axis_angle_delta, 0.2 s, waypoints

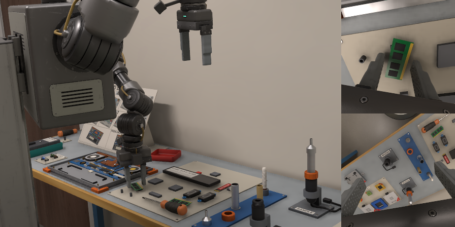R 369 -114 1291, 0 0 -100, 0 100 0, 110. L 319 315 827, 0 0 -100, 100 -4 0, 42. Base. Camera -189 -1300 1457, 37 90 -23, 92 -39 -6

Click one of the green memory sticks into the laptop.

left position: 0.0 0.0 -0.4; rotation: -0.77 -0.60 0.22 0.1
base: 0.0 0.0 0.0
